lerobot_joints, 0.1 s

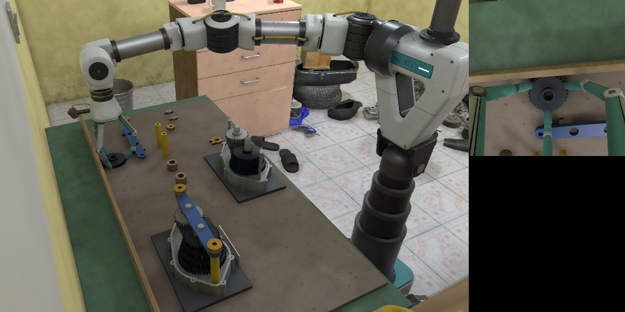R joints 96 39 -108 32 -75 82 -59, 718 -440 873, 0 0 -100, -63 -78 0, 62, tips 0 -36 197, 34 24 199, -29 19 198. Torso joints 314. Base. Camera 912 560 1563, -42 -70 -57, -86 51 1
{"j1.pos": 96.2, "j2.pos": 39.1, "j3.pos": -108.1, "j4.pos": 32.4, "j5.pos": -75.3, "j6.pos": 82.3, "j7.pos": -59.1, "grip.pos": 35, "thumb_x.pos": 0.0, "thumb_y.pos": -36.4, "thumb_z.pos": 197.5, "index_x.pos": 33.6, "index_y.pos": 23.6, "index_z.pos": 198.6, "middle_x.pos": -29.1, "middle_y.pos": 19.0, "middle_z.pos": 198.2, "t1.pos": 313.6, "forward.pos": 0.0, "left.pos": 0.0, "turn_left.pos": 0.0}

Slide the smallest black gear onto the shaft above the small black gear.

{"j1.pos": 98.8, "j2.pos": 39.7, "j3.pos": -108.0, "j4.pos": 33.5, "j5.pos": -75.7, "j6.pos": 84.6, "j7.pos": -58.6, "grip.pos": 27, "thumb_x.pos": 0.0, "thumb_y.pos": 9.6, "thumb_z.pos": 181.2, "index_x.pos": -20.5, "index_y.pos": -16.3, "index_z.pos": 171.6, "middle_x.pos": 21.7, "middle_y.pos": -12.6, "middle_z.pos": 173.1, "t1.pos": 313.7, "forward.pos": 0.1, "left.pos": -0.1, "turn_left.pos": 0.0}
